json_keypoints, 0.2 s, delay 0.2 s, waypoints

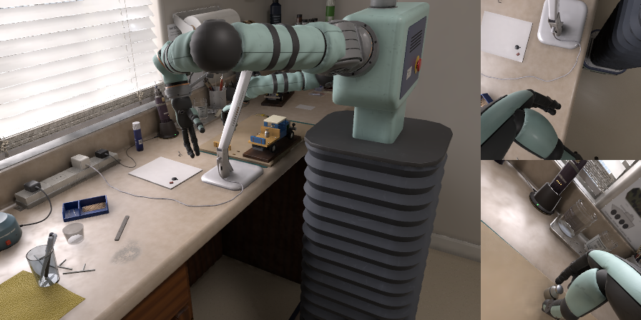R 580 -158 31, 0 0 -100, 99 -13 0, 16, tips 13 19 105, 13 59 106, 5 37 62. L 300 398 231, -71 41 -57, -49 29 82, 81, tips 13 10 103, 18 -89 104, 3 -90 105. Base. Camera -273 1112 612, 49 -76 -43, -85 -52 -4
{"right": {"points": [579.7, -157.6, 150.6, 561.7, -155.4, 30.6, 597.4, -160.1, 30.5], "thumb": [12.6, 19.4, 104.6], "index": [13.0, 59.2, 105.6], "middle": [5.1, 36.8, 62.0]}, "left": {"points": [385.5, 349.2, 299.5, 275.3, 412.9, 272.5, 324.8, 383.9, 189.8], "thumb": [12.7, 10.3, 103.3], "index": [17.8, -89.0, 104.3], "middle": [3.4, -89.5, 105.2]}, "base": [0.0, 0.0, 0.000]}

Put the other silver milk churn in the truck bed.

{"right": {"points": [579.1, -158.3, 148.3, 564.2, -155.6, 28.3, 594.7, -160.0, 28.4], "thumb": [12.6, 23.4, 104.6], "index": [13.0, 54.2, 105.6], "middle": [4.8, 36.3, 61.6]}, "left": {"points": [385.4, 350.3, 299.8, 274.8, 413.2, 272.3, 324.8, 384.5, 189.8]}, "base": [0.3, -0.5, 0.000]}
